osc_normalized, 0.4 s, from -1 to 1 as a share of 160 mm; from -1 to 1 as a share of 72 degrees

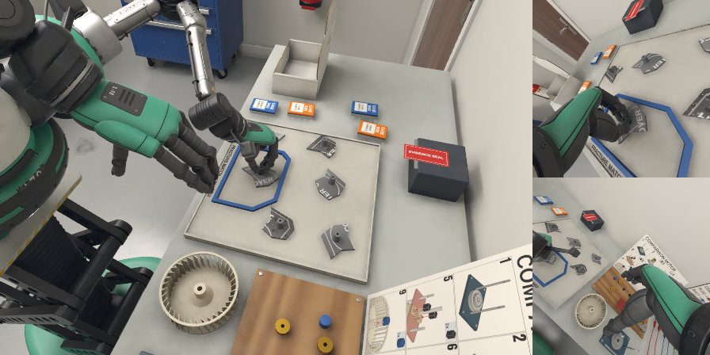R 426 -19 316, 0 -1 -100, 97 25 0, 96, tips 15 -12 123, 21 106 124, 4 106 125, -13 107 122, -28 104 102. L 473 271 42, 0 0 -100, -64 -77 0, 9, tips 15 -34 124, 24 -58 126, 7 -57 126, -10 -40 66, -21 -39 60. Base. Camera 632 -283 653, -17 64 -75, 96 27 2

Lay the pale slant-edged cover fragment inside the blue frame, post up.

[0.000, 0.000, 0.000, 0.000, 0.000, 0.000, -1.00, 0.000, 0.000, 0.000, 0.000, 0.000, 0.000, 0.000, 0.000, 0.000, 0.000, 0.000, 0.000, 0.000, 0.000, 0.000, 0.001, -0.001, -0.003, 0.000, 0.000, 0.000, 1.00, 0.000, -0.016, -0.007, 0.000, 0.000, 0.000, 0.000, 0.000, -0.004, 0.002, 0.000, -0.020, 0.004, 0.000, -0.013, 0.000, 0.000, 0.000]
